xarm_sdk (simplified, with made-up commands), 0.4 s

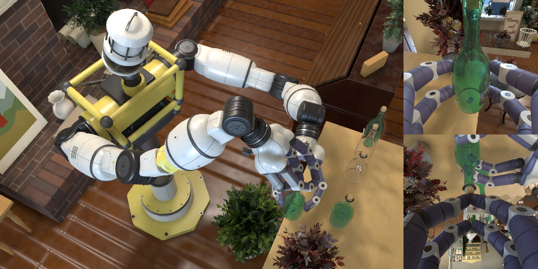R 938 32 342, 58 28 -77, -40 91 3, 0, tips 29 -11 234, 29 11 234, -29 11 234, -29 -10 234. L 922 31 154, 45 -84 -31, -88 -47 0, 65, tips 29 46 234, 29 -45 234, -29 -46 234, -29 45 234. Camera 1184 -542 1474, -45 35 -82, 71 70 -9
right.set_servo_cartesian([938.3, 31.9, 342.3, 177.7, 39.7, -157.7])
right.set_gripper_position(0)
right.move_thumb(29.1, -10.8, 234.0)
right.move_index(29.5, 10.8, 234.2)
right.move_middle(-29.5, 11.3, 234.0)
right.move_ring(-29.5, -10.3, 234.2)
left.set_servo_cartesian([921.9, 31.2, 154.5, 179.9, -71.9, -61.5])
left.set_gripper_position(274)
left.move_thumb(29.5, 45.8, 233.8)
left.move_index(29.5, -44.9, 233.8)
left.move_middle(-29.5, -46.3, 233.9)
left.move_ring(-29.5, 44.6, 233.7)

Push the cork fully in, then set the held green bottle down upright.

right.set_servo_cartesian([939.1, 31.1, 325.5, 177.7, 39.7, -157.7])
right.move_thumb(29.8, 1.9, 228.9)
right.move_index(29.5, -7.7, 226.3)
right.move_middle(-29.5, -6.8, 225.8)
right.move_ring(-29.5, 7.9, 226.0)
left.set_servo_cartesian([922.0, 31.4, 154.8, 179.9, -71.9, -61.6])
left.set_gripper_position(212)
left.move_thumb(29.5, 12.7, 223.2)
left.move_index(29.5, 0.3, 217.3)
left.move_middle(-29.5, 0.9, 217.2)
left.move_ring(-29.5, -0.7, 217.1)
